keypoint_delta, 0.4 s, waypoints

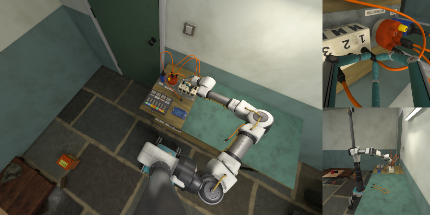R 201 937 623, -39 72 57, -25 -68 69, 12, tips 0 -20 199, 9 0 195, -7 2 194. Base. Camera 1069, 0 93 36, 100 0 0

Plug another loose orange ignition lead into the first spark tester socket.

R498498502500497504502504496t500501500i496504499m503502500 B500501500
